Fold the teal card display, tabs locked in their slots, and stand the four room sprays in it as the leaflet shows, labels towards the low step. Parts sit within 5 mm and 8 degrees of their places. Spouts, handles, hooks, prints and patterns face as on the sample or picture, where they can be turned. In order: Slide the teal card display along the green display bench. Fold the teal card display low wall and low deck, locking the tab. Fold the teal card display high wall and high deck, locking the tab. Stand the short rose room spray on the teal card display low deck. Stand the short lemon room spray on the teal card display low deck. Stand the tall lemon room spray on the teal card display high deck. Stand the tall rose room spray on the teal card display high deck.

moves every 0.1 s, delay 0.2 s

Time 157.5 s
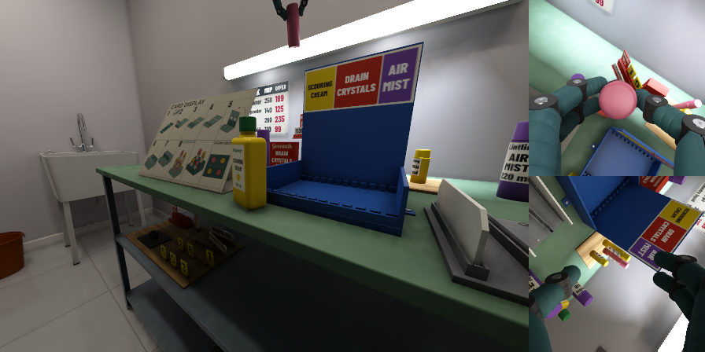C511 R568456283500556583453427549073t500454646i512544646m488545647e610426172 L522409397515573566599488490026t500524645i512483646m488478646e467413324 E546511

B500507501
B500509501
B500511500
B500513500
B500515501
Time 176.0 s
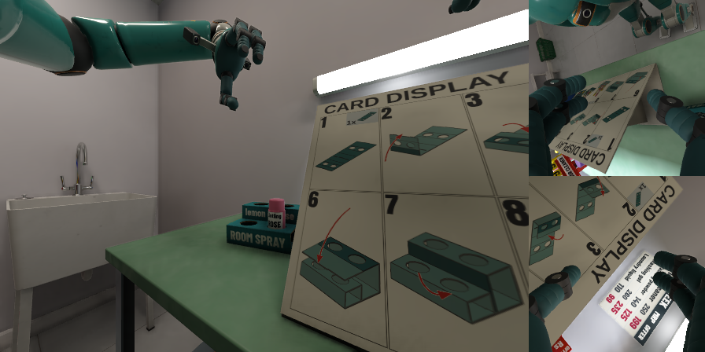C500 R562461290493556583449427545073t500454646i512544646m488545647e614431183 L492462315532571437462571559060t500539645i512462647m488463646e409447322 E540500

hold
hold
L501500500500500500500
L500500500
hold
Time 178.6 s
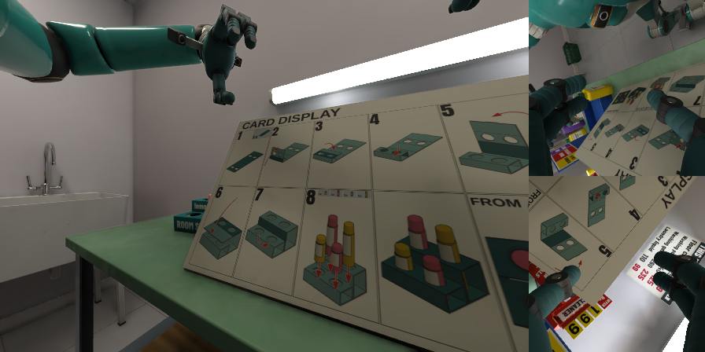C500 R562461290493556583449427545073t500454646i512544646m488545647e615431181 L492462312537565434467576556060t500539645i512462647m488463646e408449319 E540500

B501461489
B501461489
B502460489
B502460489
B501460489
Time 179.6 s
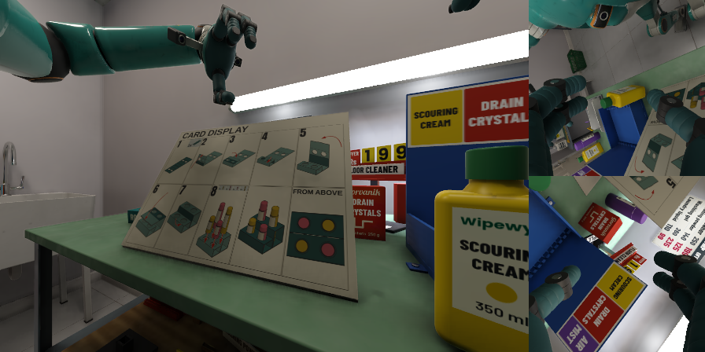C500 R562461290493555583449427545073t500454646i512544646m488545647e615431182 L492462312537565434467576556060t500539645i512462647m488463646e408449319 E540500

B501463490
B502464490
B502464490
B501465490
B501467491
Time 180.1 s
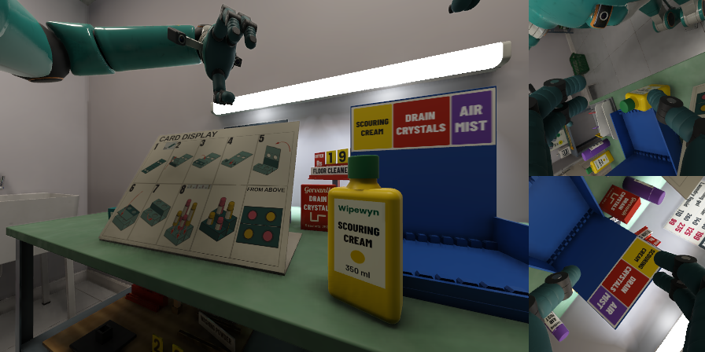C500 R562461290493555583449427545073t500454646i512544646m488545647e615431182 L492462312537565434467576556060t500539645i512462647m488463646e408449320 E540500

B501469491
B501470492
B501471492
B501473493
B501475493
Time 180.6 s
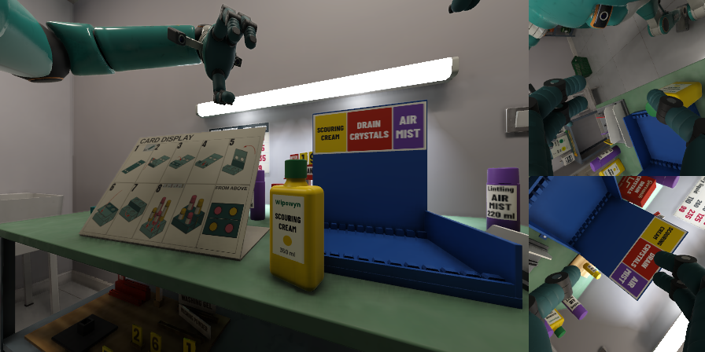C500 R562461290493555583449427545073t500454646i512544646m488545647e615431182 L492462312537565434467576556060t500539645i512462647m488463646e407449320 E540500

B501477494
B500479495
B500482495
B501484495
B501486496
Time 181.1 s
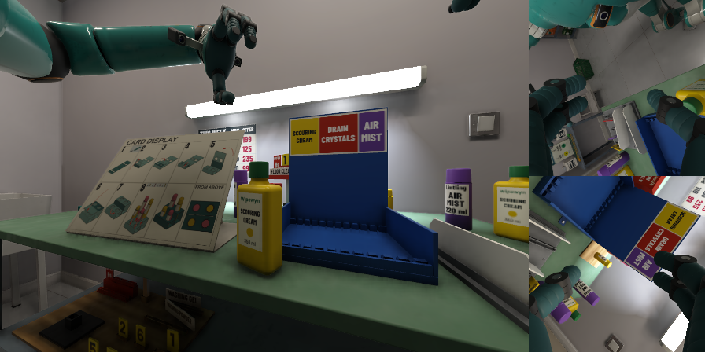C500 R562461290493555583449427545073t500454646i512544646m488545647e614431182 L492462312537565434467576556060t500539645i512462647m488463646e407449320 E540500

B500488497
B500490497
B500492498
B500495499
hold
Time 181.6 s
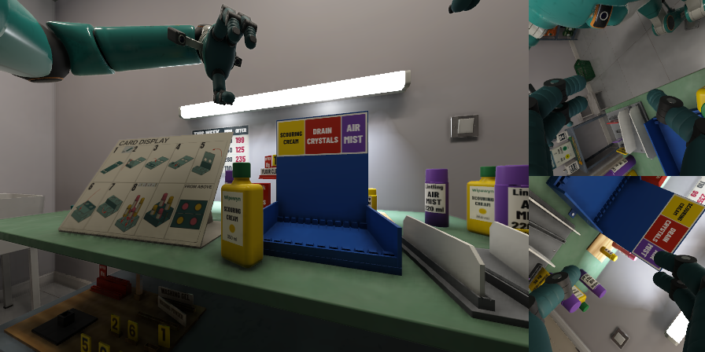C500 R562461290493555583449427545073t500454646i512544646m488545647e614431183 L492462312537565434467576556060t500539645i512462647m488463646e406449320 E540500

B501499499
B503497499
B505494499
B507490498
B510487497
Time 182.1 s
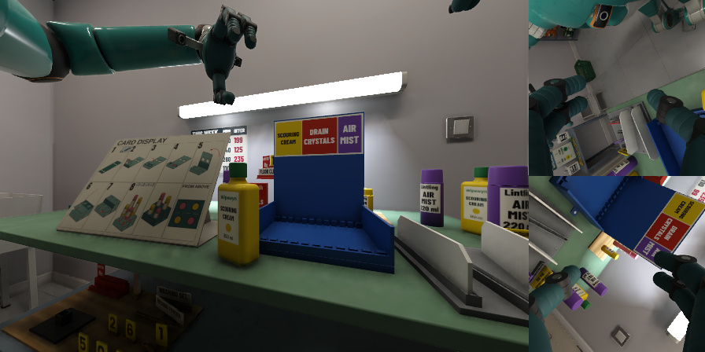C500 R562461290493556583449427545073t500454646i512544646m488545647e615431183 L492462312537565434467576556060t500539645i512462647m488463646e407449320 E540500

B513485496
B515482496
B516479495
B518476495
B521474494
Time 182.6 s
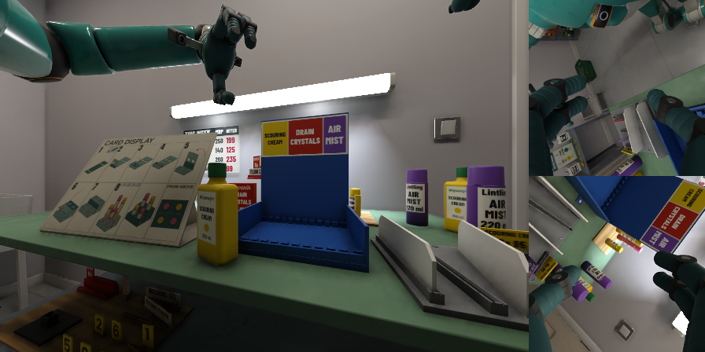C500 R562461290493556583449427545073t500454646i512544646m488545647e615431183 L492462312537565434467576556060t500539645i512462647m488463646e408449320 E540500

B523472493
B524470493
B525468493
B526466492
B528465491
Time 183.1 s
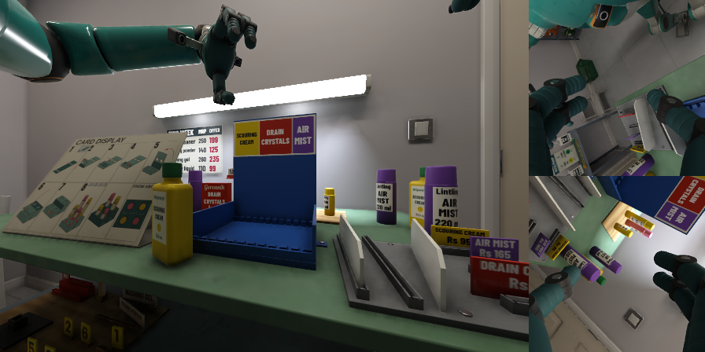C500 R562461290493556583449427545073t500454646i512544646m488545647e616431183 L492462312537565434467576556060t500539645i512462647m488463646e408449320 E540500

B529464491
B530462491
B531461491
B531461491
B531461491
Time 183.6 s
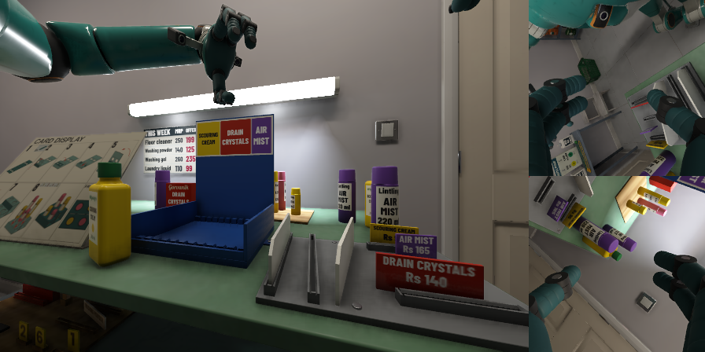C500 R562461290493556583449427545073t500454646i512544646m488545647e617431183 L492462312537565434467576556060t500539645i512462647m488463646e409449321 E540500

B531461491
B531460491
B531461491
B530462491
B529463491
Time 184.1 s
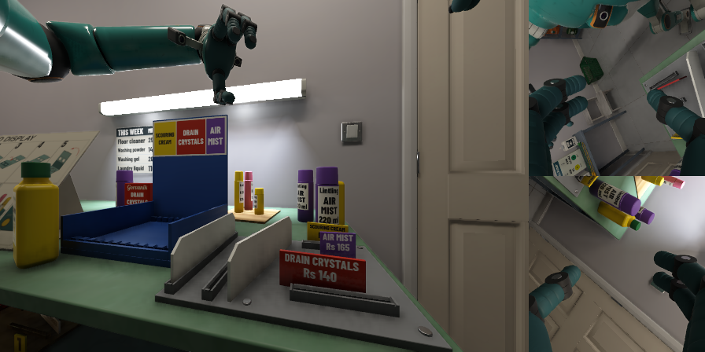C500 R562461290493556583449427545073t500454646i512544646m488545647e616431183 L492462312537565434467576556060t500539645i512462647m488463646e409449321 E540500

B529463491
B528465492
B526467492
B525469492
B524470493
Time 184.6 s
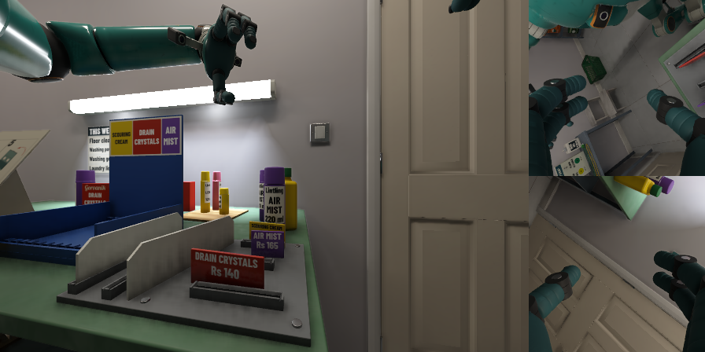C500 R562461290493555583449427545073t500454646i512544646m488545647e616431183 L492462312537565434467576556060t500539645i512462647m488463646e408449321 E540500

B522473494
B519475494
B517477495
B516480496
B514483496
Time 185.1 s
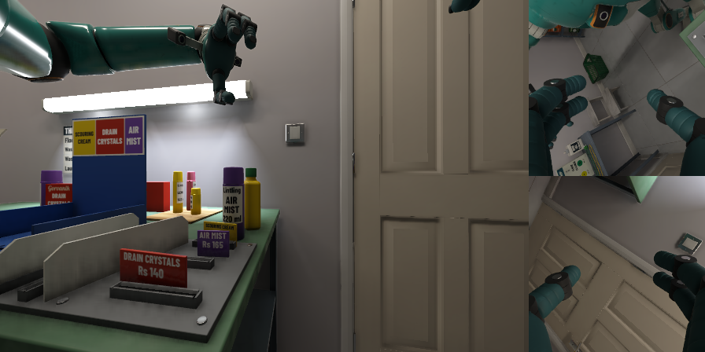C500 R562461290493556583449427545073t500454646i512544646m488545647e615431183 L492462312537565434467576556060t500539645i512462647m488463646e407449320 E540500

B511486496
B509489497
B507492498
B504495499
hold
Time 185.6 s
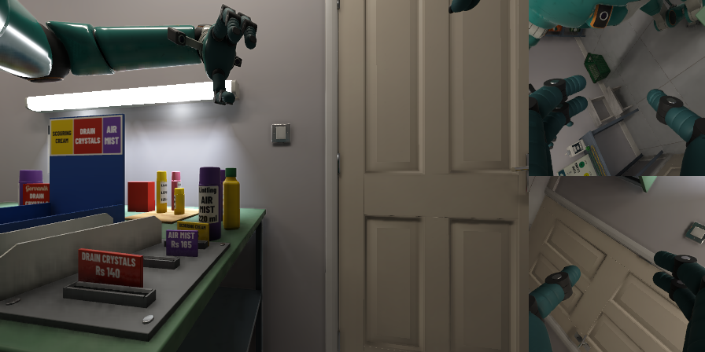C500 R562461290493555583449427545073t500454646i512544646m488545647e614431183 L492462312537565434467576556060t500539645i512462647m488463646e406449321 E540500

hold
hold
hold
hold
L502502507502500499500
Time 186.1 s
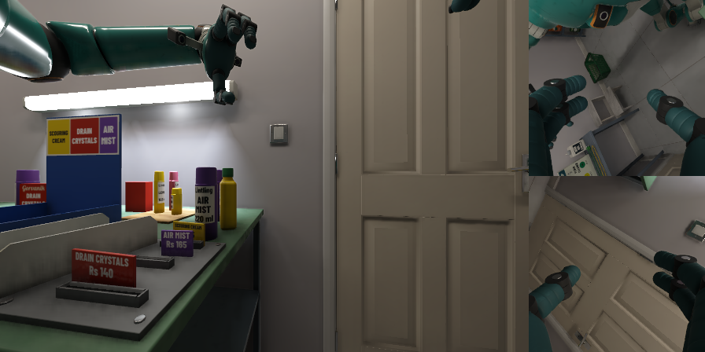C500 R562461290493555583449427545073t500454646i512544646m488545647e614431183 L492462312537565434467576556060t500539645i512462647m488463646e406449320 E540500

L504505517505500497500
L507508529509501495500
L508511539513502494500
L504511542515505496500
L498510540516507499500
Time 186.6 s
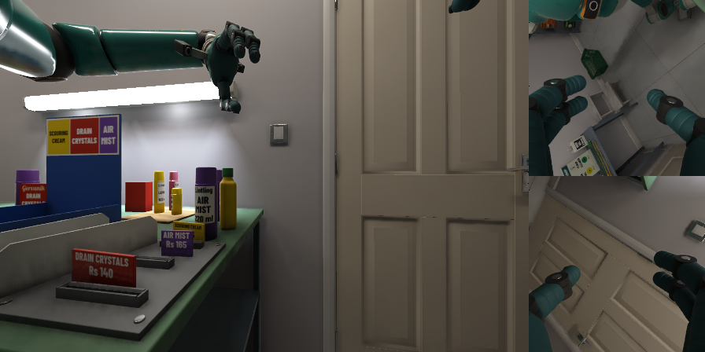C500 R562461290493555583449427545073t500454646i512544646m488545647e614431183 L494464321540569440472572564060t500539645i512462647m488463646e409448322 E540500

L492509539516508502500
L488509539516508503500
L484510539515508504500
L481510540515508504500
L477510541515508504500
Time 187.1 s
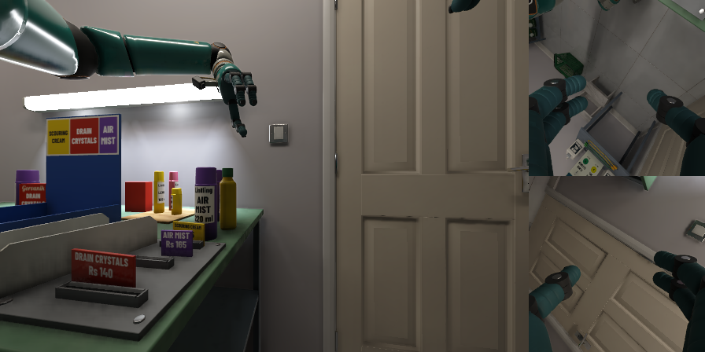C500 R562461290493555583449427545073t500454646i512544646m488545647e614431183 L491470344532584457482550585060t500539645i512462647m488463646e416445326 E540500

L473510540515508505500e502498500
L470510540515507506500e501497499
L469509539514507506500
L468510538514508507500
L467510537513508507500
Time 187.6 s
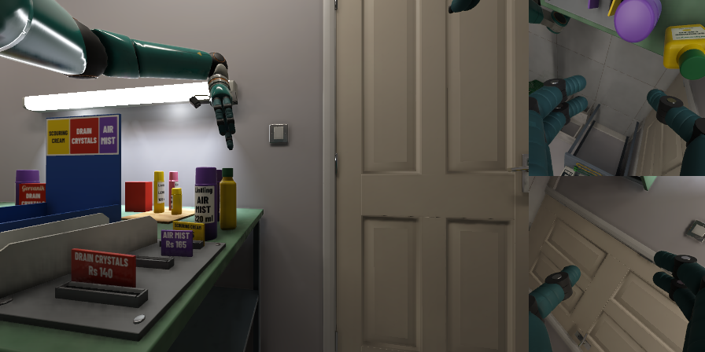C500 R562461290493556583449427545073t500454646i512544646m488545647e614431183 L476476367519596478492524597060t500539645i512462647m488463646e417444327 E540500

L465511536512508507500
L464511535512508507500
L464512534512509507500
L464512533511510508500
L463513533511510508500
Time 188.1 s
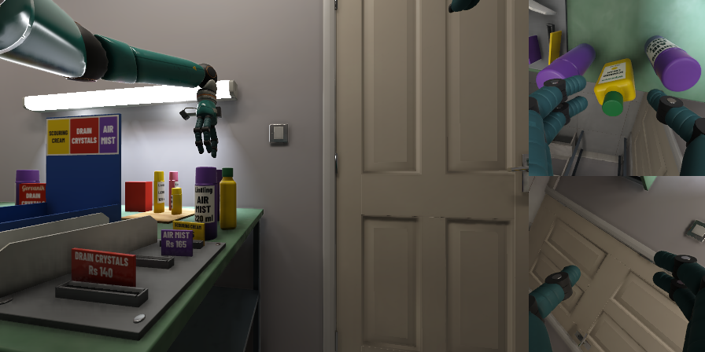C500 R562461290493555583449427545073t500454646i512544646m488545647e614431183 L457482387505600498506501600060t500539645i512462647m488463646e416446327 E540500

L463514532510511508500
L463514529509512509500
L465515527508513509500
L469516524507514508500
L473517521505514509500e498502499
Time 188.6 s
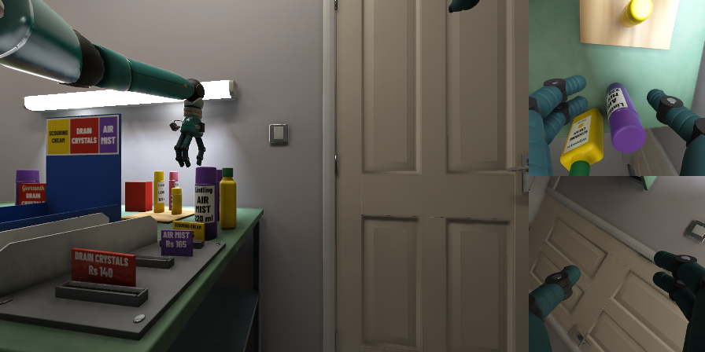C500 R562461290493555583449427545073t500454646i512544646m488545647e614431183 L436489404491598516528487595060t500539645i512462647m488463646e415449327 E540500

L477519518501513510500e506500504
L482520515497512510500
L487519511494508510500
L492515507493504508500
L497508504
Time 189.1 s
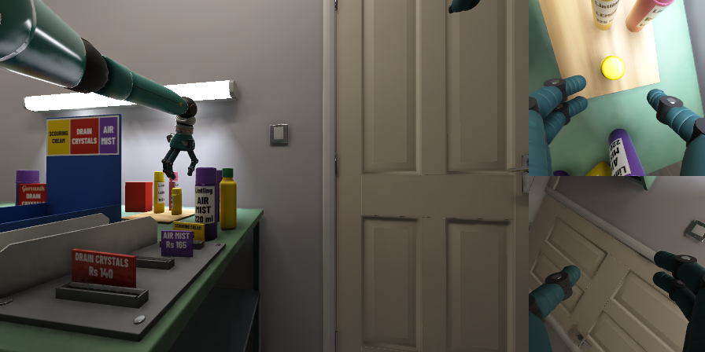C500 R562461290493555583449427545073t500454646i512544646m488545647e614431183 L423500415479595521552493585060t500539645i512462647m488463646e420451330 E540500

L499502501499500501500
hold
hold
L500506500501502502500
L499513501502504503500
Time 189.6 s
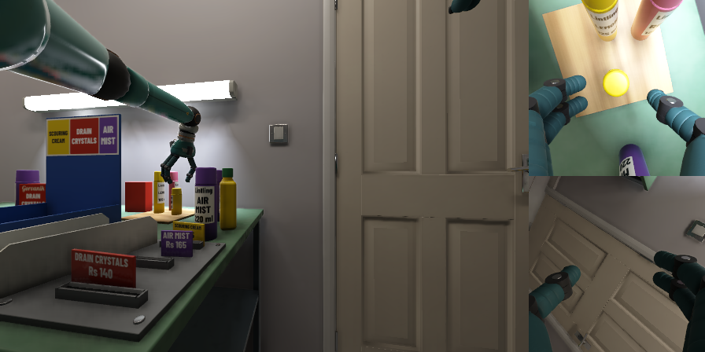C500 R562461290493555583449427545073t500454646i512544646m488545647e614431183 L421502416474595517554500584060t500539645i512462647m488463646e424451332 E540500

L498517501503505503500
L498517501502504503500
L498517501
L498516502t500496500i500504500m500504500
L498513502t500495500i500505500m500505500
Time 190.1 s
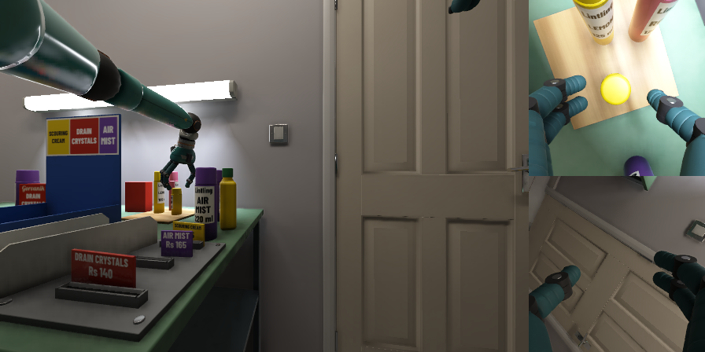C500 R562461290493555583449427545073t500454646i512544646m488545647e614431183 L420510417471593521559500580060t500539645i512462647m488463646e420453331 E540500

L498509502501500500500t500495500i500505500
L499505501i500502500m500502500
Lt500490498i500508498m500507499
Lt500497500i500503500m500502500
Lt500492499i500507499m500506499
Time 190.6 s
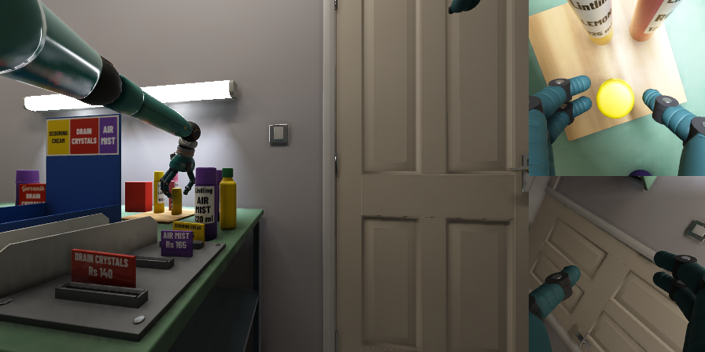C500 R562461290493555583449427545073t500454646i512544646m488545647e614431183 L419515417470593522559500580050t500534645i512467647m488467646e420454332 E540500

Lt500497501i500504501m500504501
Lt500496501
Lt500497501i500504501m500503501
Lt500496500i500505500m500505500
Lt500495500i500506500m500505500
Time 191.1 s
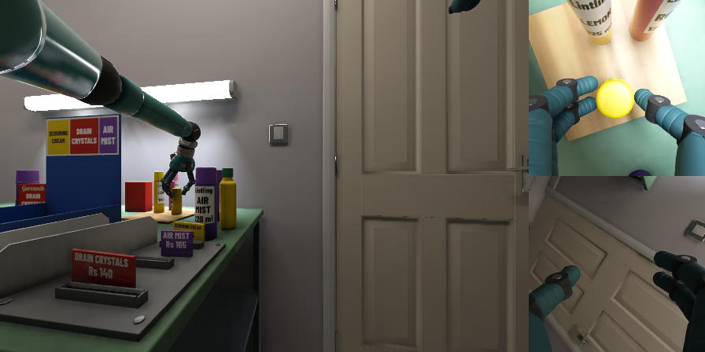C500 R562461290493555583449427545073t500454646i512544646m488545647e614431183 L419515417471593522559500580035t500525645i512474647m488474647e420454332 E540500

Lt500499500i500506500m500501500
Lt500497499i500502499m500502499
Lt500488496i500508497m500509497
Lt500480492i500514495m500516495
Lt500482493i500512496m500514496
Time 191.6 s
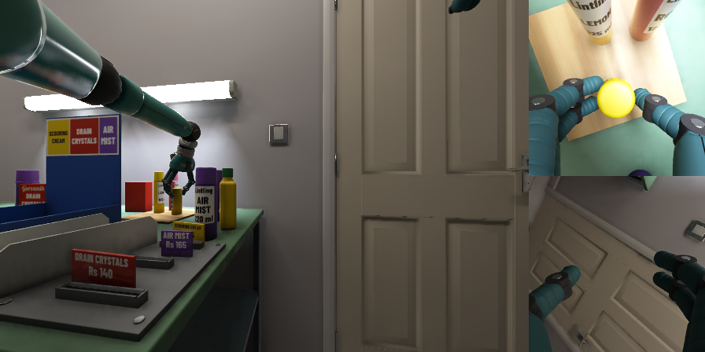C500 R562461290493555583449427545073t500454646i512544646m488545647e614431183 L419515417471593522559500580030t500524646i512479647m488476647e420454332 E540500

Li500512496
Li500513496m500514496
Lt500483494m500515496
Lt500482493
Li500514495
Lt500481493m500516495
hold
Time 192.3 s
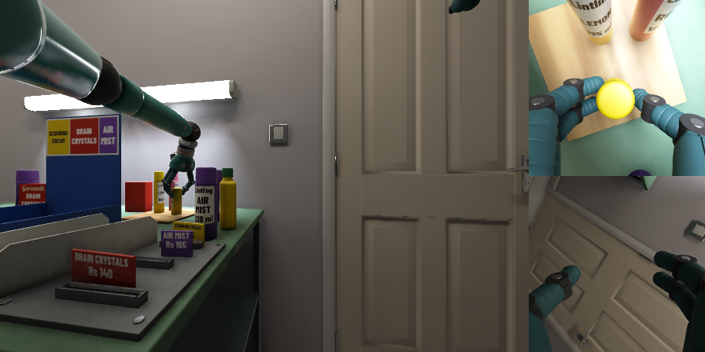C500 R562461290493555583449427545073t500454646i512544646m488545647e614431183 L419515417471593522559500580027t500522645i512480646m488477646e420454332 E540500

Lt500480492i500515495
Lm500517495
hold
Lt500479491i500516494m500517494
hold
L500499500t500478491m500518494
L500493500i500517494
L500484500m500519494
L500472499
L500462499
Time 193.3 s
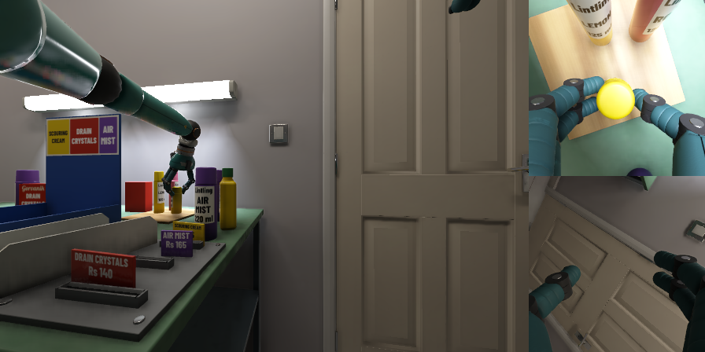C500 R562461290493556583449427545073t500454646i512544646m488545647e614431183 L420512417471593522560500580026t500522645i512480646m488477646e420454331 E540500

L501454499
L502450498
L502449496e512483500
L502449494
L504449493
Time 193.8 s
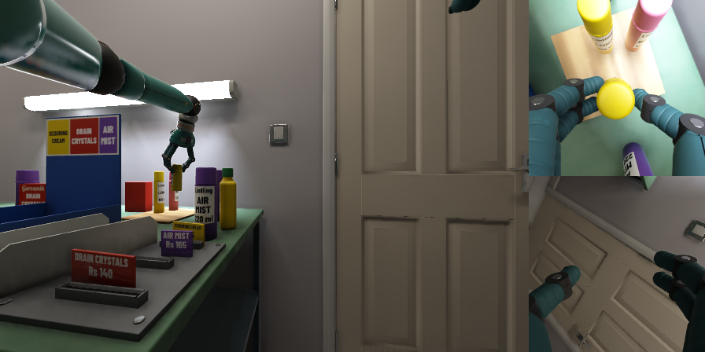C500 R562461290493556583449427545073t500454646i512544646m488545647e614431183 L420487416471593522560500580026t500522645i512480646m488477646e423447331 E540500

L504450491
L505450488
L506452485
L508456481
L509462477
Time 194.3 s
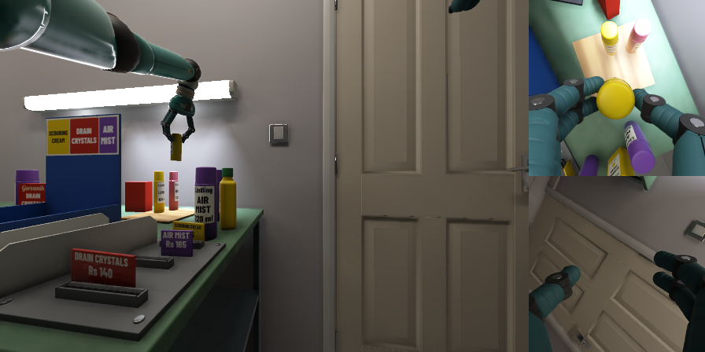C500 R562461290493555583449427545073t500454646i512544646m488545647e614431183 L422459410471593522560499580026t500522645i512480646m488477646e432437330 E540500

L508475479
L505489484
L503497491
hold
hold
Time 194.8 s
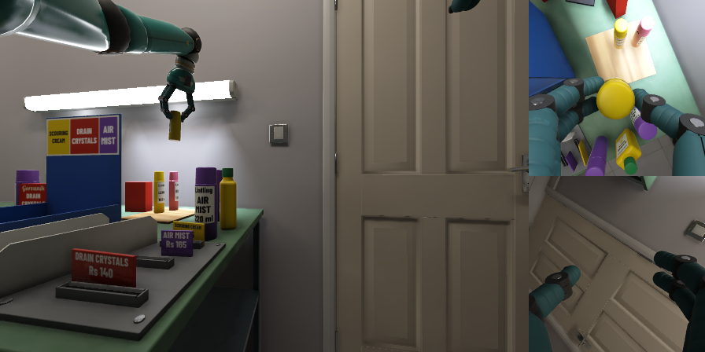C500 R562461290493555583449427545073t500454646i512544646m488545647e614431183 L426447401470593522559499580026t500522645i512480646m488477646e427433326 E540500

hold
L494496501503500501500
L488491504507499502500
L485484512511498502500
L486478521514498503500
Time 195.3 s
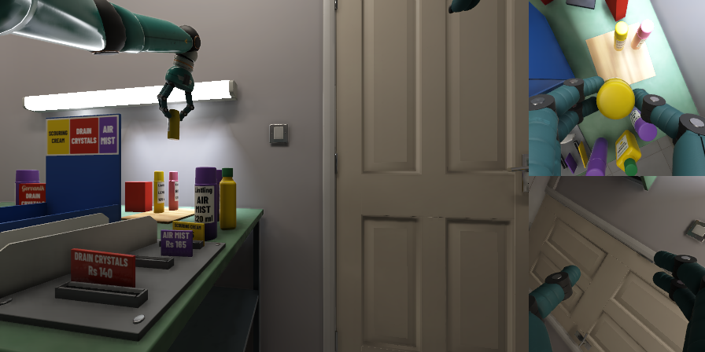C500 R562461290493555583449427545073t500454646i512544646m488545647e614431183 L423446401469591527559497581026t500522645i512480646m488477646e425433325 E540500

L490476526515498505500
L494476528515497505500
L498481524513498504500
L502488518510499503500
L502494510506499502500
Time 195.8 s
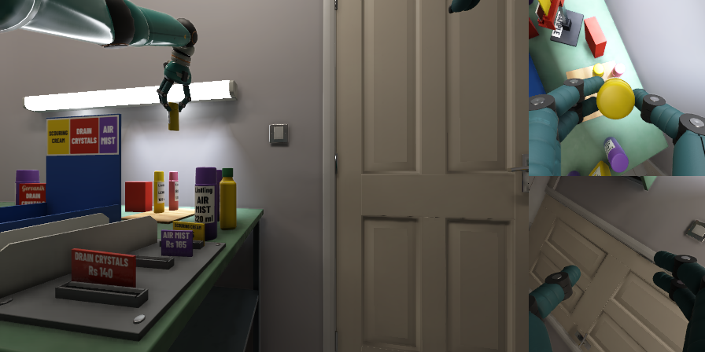C500 R562461290493555583449427545073t500454646i512544646m488545647e614431183 L418434415462579547556480580026t500522645i512480646m488477646e432430326 E540500

hold
L500499500501500500500
hold
hold
hold
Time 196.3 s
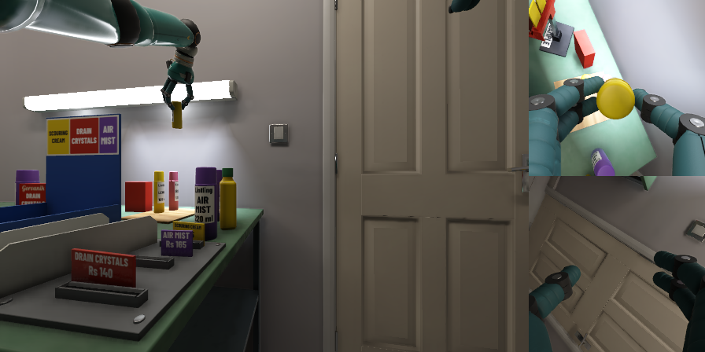C500 R562461290493555583449427545073t500454646i512544646m488545647e614431183 L419432417460576551556476579026t500522645i512480646m488477646e433429326 E540500

B498502501
B496506502
B493510504
B490513506
B488516507
B485520508
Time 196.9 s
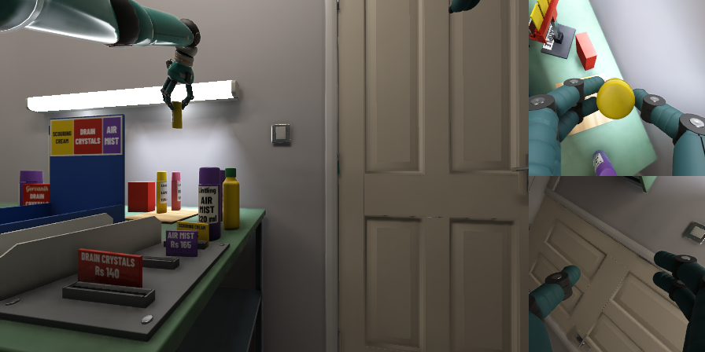C500 R562461290493555583449427545073t500454646i512544646m488545647e613431184 L419432417460576551556476579026t500522645i512480646m488477646e431430326 E540500

B483523510
B481526511
B478529512
B476531513
B475533514
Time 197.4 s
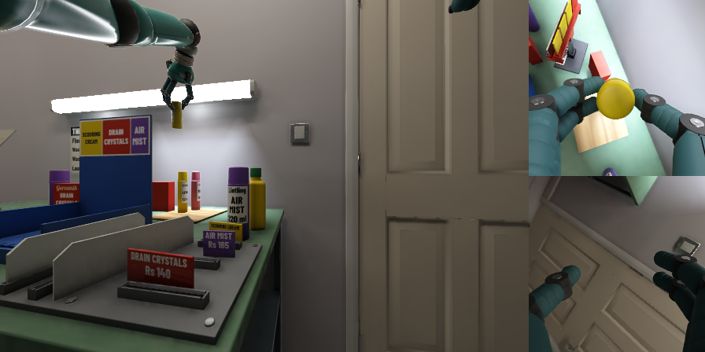C500 R562461290493555583449427545073t500454646i512544646m488545647e612431184 L419432417460576551556476579026t500522645i512480646m488477646e430430326 E540500

B474534515
B473536515
B472537516
B472538516
B472538516
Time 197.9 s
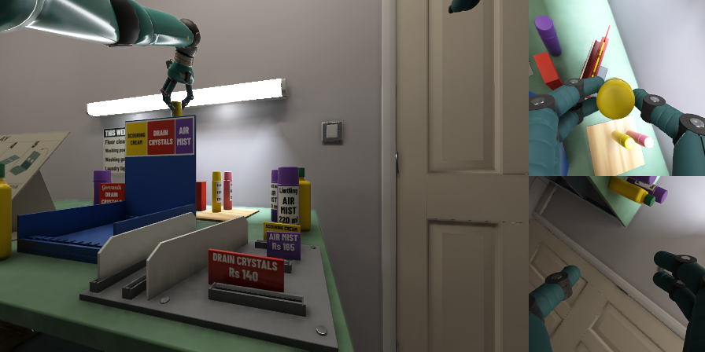C500 R562461290493555583449427545073t500454646i512544646m488545647e611431184 L419432417460576551556476579026t500522645i512480646m488477646e430430326 E540500

B472538516
B472537516
B472536515
B473534515
B475533514
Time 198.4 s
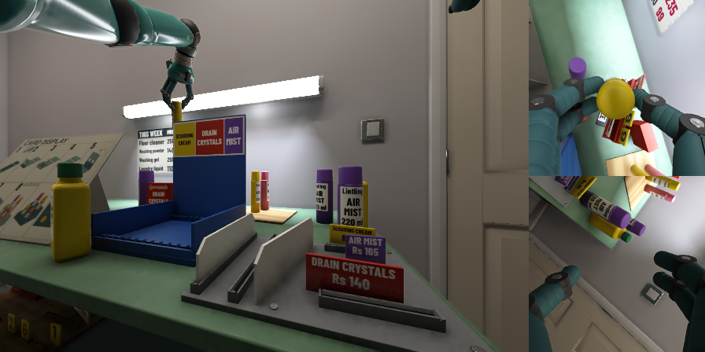C500 R562461290493556583449427545073t500454646i512544646m488545647e612431184 L419432417460576551556476579026t500522645i512480646m488477646e430430326 E540500

L501500500 B477531513
B479529512
B480526511
B482523510
B485520509
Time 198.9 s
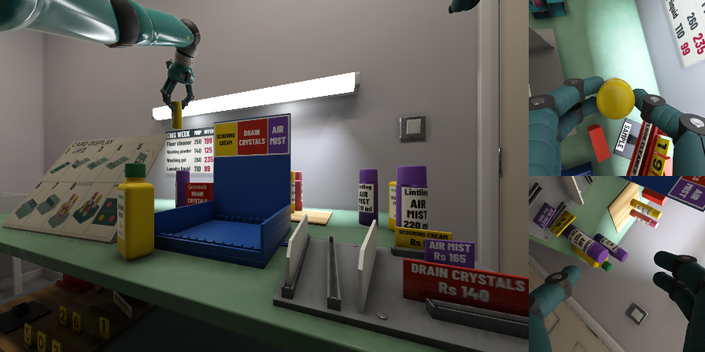C500 R562461290493556583449427545073t500454646i512544646m488545647e612431184 L419432417460576551556476579026t500522645i512480646m488477646e431430326 E540500

B488517507
B490513505
B493510504
B496506503
hold
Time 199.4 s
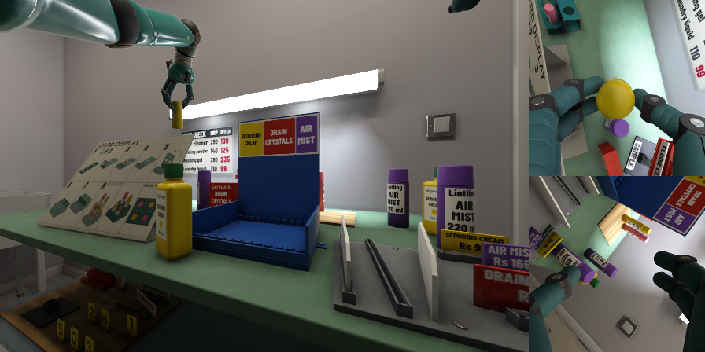C500 R562461290493556583449427545073t500454646i512544646m488545647e613431183 L419432417460576551556476579026t500522645i512480646m488477646e432430326 E540500

B500501500
B500504501
B499507502
B499510502
B499512503
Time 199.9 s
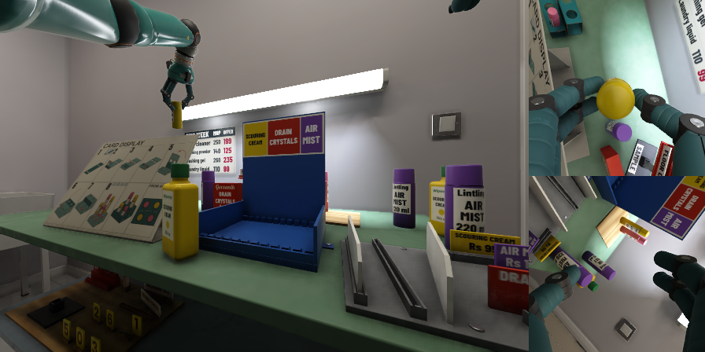C500 R562461290493555583449426545073t500454646i512544646m488545647e613431184 L419432417460576551556476579026t500522645i512480646m488477646e432430326 E540500

B499515504
B498517505
B498519505
B498522506
B498524506
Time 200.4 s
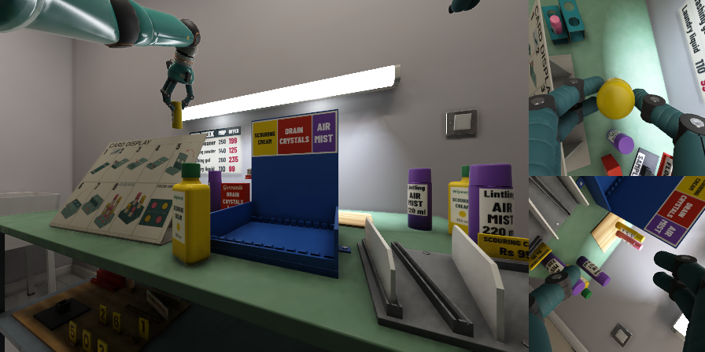C500 R562461290493555583449427545073t500454646i512544646m488545647e613431184 L419432417460576551556476579026t500522645i512480646m488477646e432430327 E540500

B498526507
B497528507
B497530508
B497531508
B497533509
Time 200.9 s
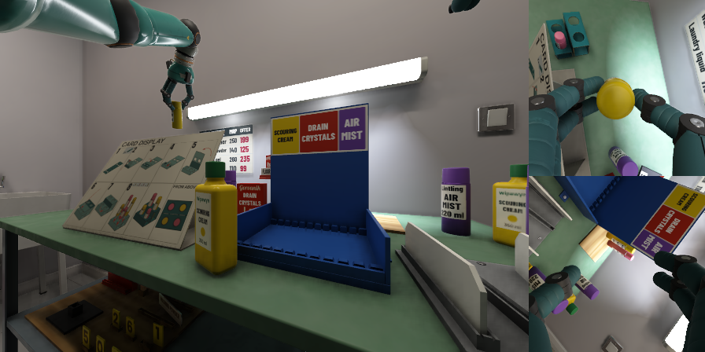C500 R562461290493555583449427545073t500454646i512544646m488545647e612431185 L419432417460576551556476579026t500522645i512480646m488477646e431430327 E540500

B497534509
B497536510
B496537510
B496538510
B496538510
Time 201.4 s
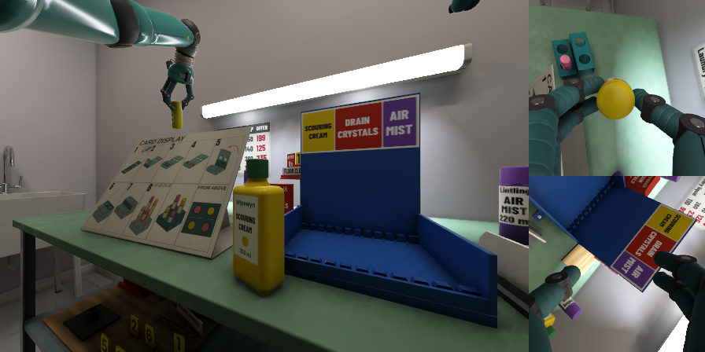C500 R562461290493555583449427545073t500454646i512544646m488545647e612431185 L419432417460576551556476579026t500522645i512480646m488477646e431430327 E540500

B496538510
B496539510
B497540511
B497540511
B496539510
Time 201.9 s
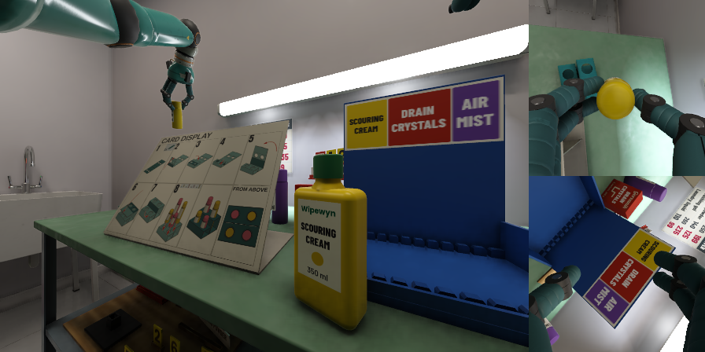C500 R562461290493555583449427545073t500454646i512544646m488545647e612431185 L419432417460576551556476579026t500522645i512480646m488477646e430430327 E540500

B496539510
B496539510
B496538510
B496537510
B497536510
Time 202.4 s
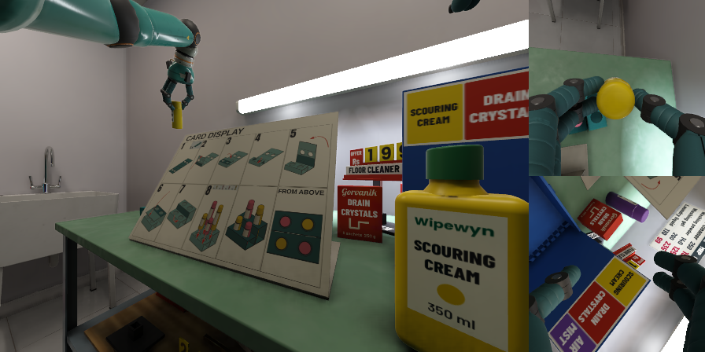C500 R562461290493555583449427545073t500454646i512544646m488545647e612431185 L419432417460576551556476579026t500522645i512480646m488477646e431430327 E540500

B497535510
B497534509
B497532508
B497530508
B497529508
